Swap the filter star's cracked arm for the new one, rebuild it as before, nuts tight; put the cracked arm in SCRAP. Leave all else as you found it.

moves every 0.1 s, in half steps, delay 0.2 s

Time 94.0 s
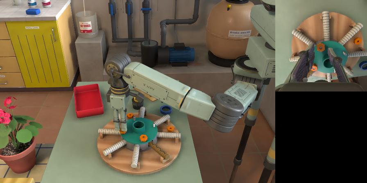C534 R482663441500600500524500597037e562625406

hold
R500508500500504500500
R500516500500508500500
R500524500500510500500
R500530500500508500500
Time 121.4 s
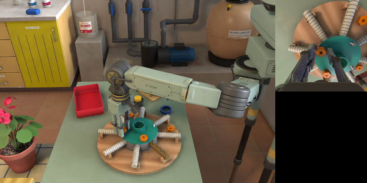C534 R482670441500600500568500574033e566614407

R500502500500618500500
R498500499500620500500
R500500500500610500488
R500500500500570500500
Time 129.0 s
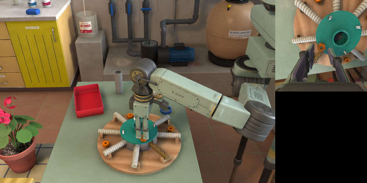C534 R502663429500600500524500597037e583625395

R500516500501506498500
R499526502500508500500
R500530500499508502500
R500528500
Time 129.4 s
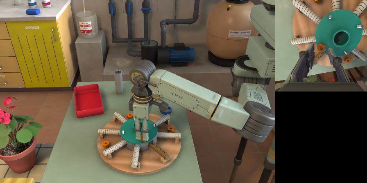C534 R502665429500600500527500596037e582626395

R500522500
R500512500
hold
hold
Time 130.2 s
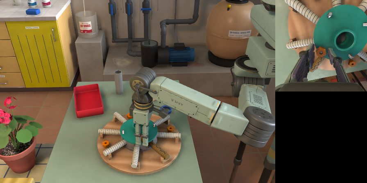C534 R502671430500600500530500595037e583630394

hold
hold
R498500499500500500492
hold
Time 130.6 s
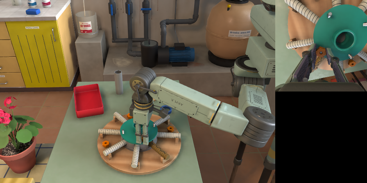C534 R502671430500600500530500595027e583630394

hold
R498500499500496500500
R498500499500492500500
R498500499500492500500
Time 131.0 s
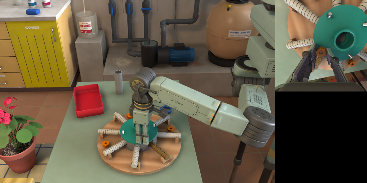C534 R502671430500600500530500595026e583630394

hold
hold
R498500499500450500500
R498500499500400500500
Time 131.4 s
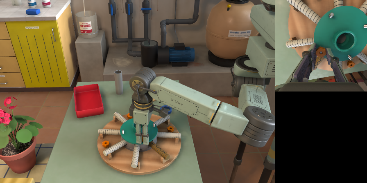C534 R502671430500600500526500597026e583629394

R499500498500382500500
R499500498500378500500e511464507
R499500498500378500500
R499500498500380500500
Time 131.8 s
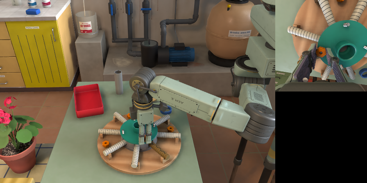C534 R502671430500600500469500595026e584626395

R501500498500380500500
R501500498500378500500
R501500498500380500500e503490503
R501500498500378500500
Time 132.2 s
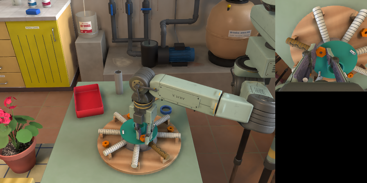C534 R502671430500600500406500534026e585618397

R501500498500382500500e501504498
R501500498500382500500e501504498
R501500498500378500500e499510496
R501500498500380500500
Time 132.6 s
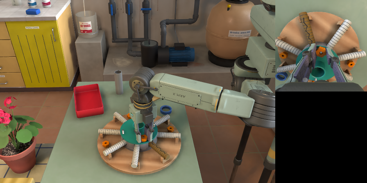C534 R502671430500600500414500449026e586616397

R501500498500380500500e500502500
R502500499500382500500e498504499
R502500501500382500500e500500500
R502500501500380500500e500498500
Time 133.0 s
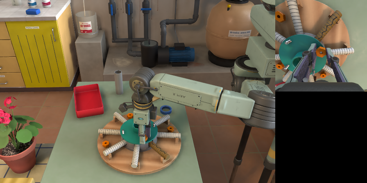C534 R502671430500600500489500401026e586617397

R500500500500380500500e501492502
R500500500500380500500e500502500
R500500500500380500500e500500500
R500500500500380500500e499506498
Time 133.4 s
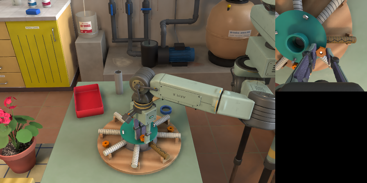C534 R502671430500600500570500429026e586616397

R500500500500382500500
R500500500500382500500e501496502
R500500500500382500500e500502500
R500500500500390500510
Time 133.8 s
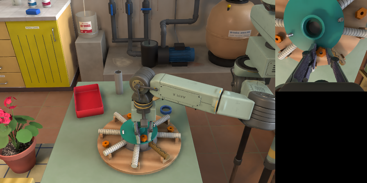C534 R502671430500600500599500511026e586616397

R500500500500432500507
R498500499500474500500
R498500499
R500500500500508500500
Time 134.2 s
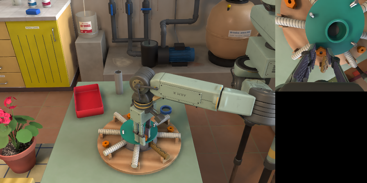C534 R502671430500600500566500575032e586614398

R502500501500550500500
R500500500500596500500e493536488
R500500500500618500500
R500500500500618500500
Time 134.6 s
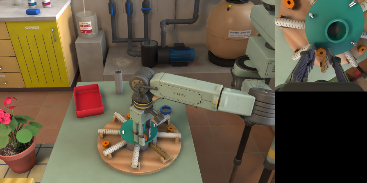C534 R502671430500600500575500566033e586615398

R500500500500620500500
R500500500500620500500
R500500500500620500500
R500500500500618500500e496506499
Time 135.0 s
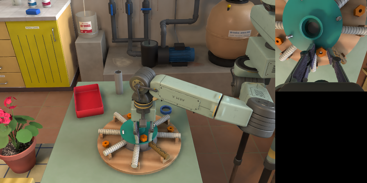C534 R502671430500600500599500483033e585623395

R500500500498620499500
R500500500498620499500e496510499
R500502500500618500500e502496501
R500500500500620500500
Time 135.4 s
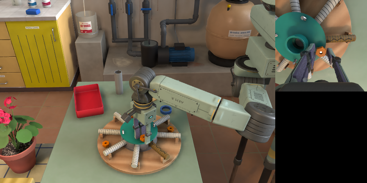C534 R502670429500600500547500412033e583626395

R500498500500618500500e501506498
R500500500500618500500e504492501
R500502500500618500500
R500500500500620500500e502496501
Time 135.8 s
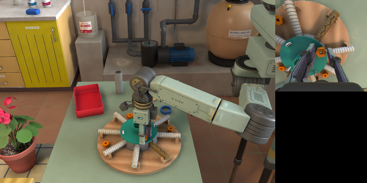C534 R502670430500600500461500408033e583627395

R500500500500620500500e501492502
R500500500500618500500
R500500500500620500500e500498500
R498500499500612500490e501488502
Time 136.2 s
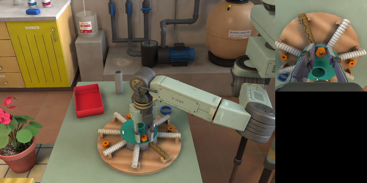C534 R502671430500600500404500472033e584626395

R500500500500572500500
R500500500500526500500
hold
hold
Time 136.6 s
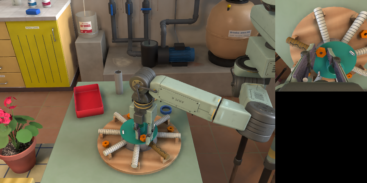C534 R502671430500600500411500545030e584626395

hold
R500500500500500500496
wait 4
R500500500500450500500
R500500500500400500500
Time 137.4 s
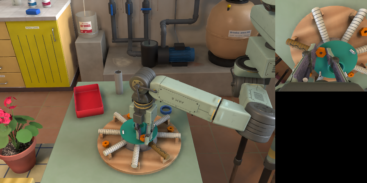C534 R502671430500600500412500547026e584626395

R500500500500380500500
R500500500500380500500
R500500500500382500500
R500500500500380500500
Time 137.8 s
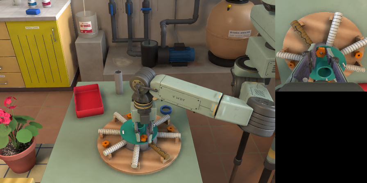C534 R502671430500600500402500479026e585621396

R500500500500382500500e501492502
R500500500500382500500e499506498
R500500500500382500500e499508498
R500500500500380500500
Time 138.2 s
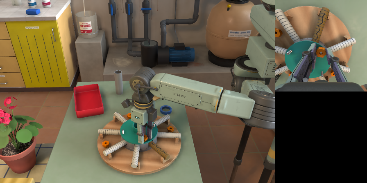C534 R502671430500600500456500410026e586616397

R500500500500380500500e500500500
R500500500500380500500e501502498
R500500500500382500500e501504498
R500500500500380500500e500500500
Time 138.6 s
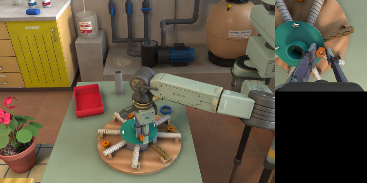C534 R502671430500600500543500410026e586616397

R498500499500380500500e499508498
R501500498499380502500e502502499
R501500498499380502500e502498501
R501498498500380500500e500500500
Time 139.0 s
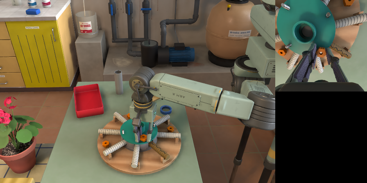C534 R502671430500600500597500477026e586617397

R501498498500378500500
R501498498500388500510
R501498498500430500507
hold
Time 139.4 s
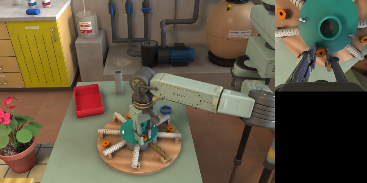C534 R502670430500600500579500561027e586616398

R500500500500496500500
R500502500500508500500
R500500500500550500500
R500500500500596500500e491536487
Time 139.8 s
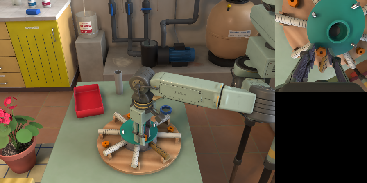C534 R502670429500600500565500576034e587612399

R500500500500616500500
R500502500500618500500
R499500502500618500500
R499500502500618500500
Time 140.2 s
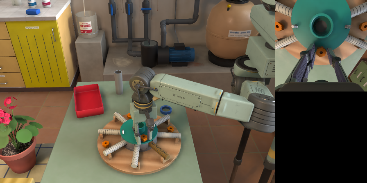C534 R502670429500600500599500517034e586618396

R500500500500618500500
R501500498498620499500
R500500500500618500500e500502500
R500500500500618500500
